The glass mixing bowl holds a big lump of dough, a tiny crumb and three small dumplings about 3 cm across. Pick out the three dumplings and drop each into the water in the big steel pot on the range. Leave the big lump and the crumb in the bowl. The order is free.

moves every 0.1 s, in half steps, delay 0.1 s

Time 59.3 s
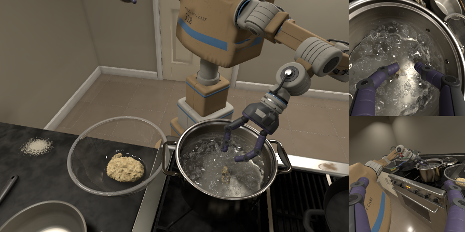C543 R477563494559507420422532446126t500426646i500574647e437591598 L540622344442572462421460545025t500521646i500479646e624587398

L495496503
hold
hold
hold
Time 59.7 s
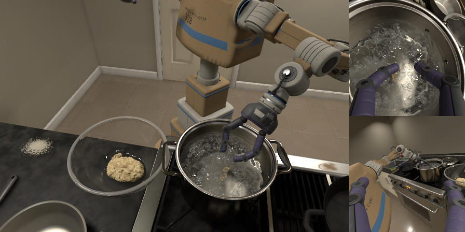C543 R477563494559507420422532446126t500426646i500574647e437591598 L539622344442572462421460545025t500521646i500479646e623586398

hold
hold
hold
hold
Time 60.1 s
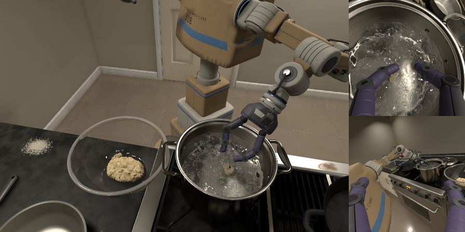C543 R477563494559507420422532446126t500426646i500574647e437591598 L539622344442572462421460545025t500521646i500479646e623586398

hold
hold
hold
hold
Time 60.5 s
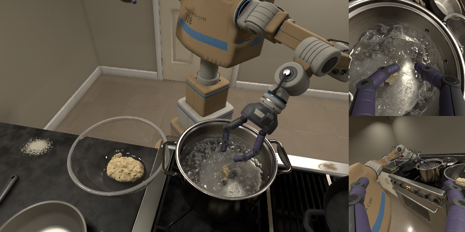C543 R477563494559507420422532446126t500426646i500574647e437591598 L539622344442572462421460545025t500521646i500479646e623586398

hold
L480474509502500500500t500504499i500496500
L457452517504498499500
L436442524506496499500t500503500
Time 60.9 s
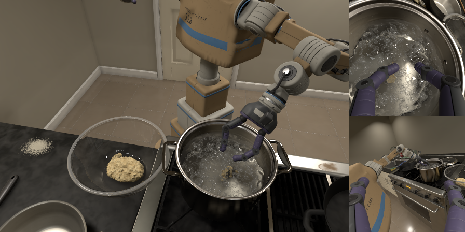C543 R477563494559507420422532446126t500426646i500574647e437591598 L536619345442572463420459545029t500523646i500478646e620581395

L422444526506496499500
L412460528508496498500
L409476531510496498500
L405486532510496498500
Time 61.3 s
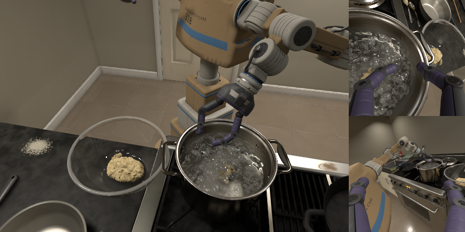C543 R477563494559507420422532446126t500426646i500574647e437591598 L521610349444575464419458541033t500525646i500475646e609570390

L404492530510494498500e406440488
L403492531510494498500e402444496
L405490532508496498500
L407494532508496498500
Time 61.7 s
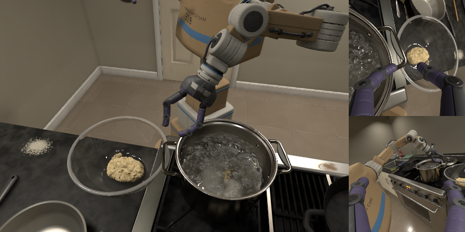C543 R477563494559507420422532446126t500426646i500574647e437591598 L499609356447579468416458534033t500525646i500475646e589556387

L404494530510494498500
L404498530510494498500
L404508530510494498500
L412526526512494497500
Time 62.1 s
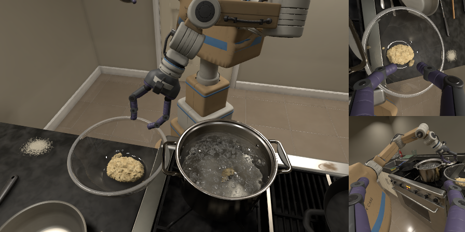C543 R477563494559507420422532446126t500426646i500574647e437591598 L475609363451583473413458526033t500525646i500475646e559550392

L421544524512494497500
L439566519512492497500
L458582513512492497500
L473590507512492499500
